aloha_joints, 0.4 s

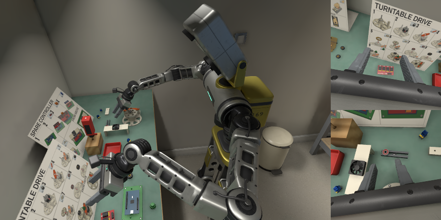R joints 46 53 -51 82 -114 44 0, 606 -318 91, 64 24 -73, 34 -94 -1, 40. L joints 92 70 -77 108 -119 68 46, 556 356 327, 75 7 -66, 10 -100 0, 66. Torso joints 483. Base. Camera 330 731 902, -3 -79 -61, -100 8 -6
[1.600, 1.229, -1.341, 1.879, -2.076, 1.189, 0.800, 0.60, 0.799, 0.926, -0.887, 1.425, -1.995, 0.773, 0.006, 0.36, 0.483, 0.000, 0.000, 0.000]

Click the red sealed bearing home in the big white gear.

[1.600, 1.230, -1.341, 1.880, -2.076, 1.189, 0.800, 0.60, 0.874, 0.759, -0.890, 1.115, -1.782, 0.750, -0.419, 0.36, 0.483, 0.000, 0.000, 0.000]
